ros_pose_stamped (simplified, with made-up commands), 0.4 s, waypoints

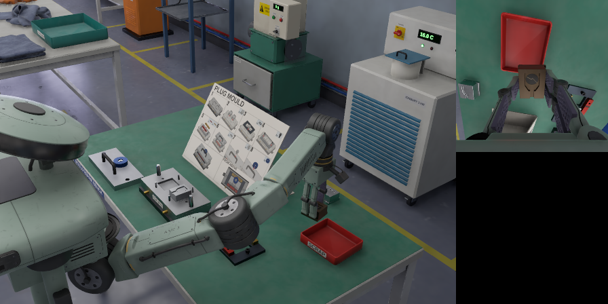R 824 -124 127, 0 0 -100, -97 -23 0, 44. Base. Camera -38 -960 984, 48 72 -50, 83 -56 0
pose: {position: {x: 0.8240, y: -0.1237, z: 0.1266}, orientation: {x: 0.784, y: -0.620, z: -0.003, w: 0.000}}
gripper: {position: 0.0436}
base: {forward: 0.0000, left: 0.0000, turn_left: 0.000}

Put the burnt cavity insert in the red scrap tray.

pose: {position: {x: 0.8512, y: -0.1719, z: 0.0983}, orientation: {x: 0.736, y: -0.677, z: 0.001, w: -0.001}}
gripper: {position: 0.0303}
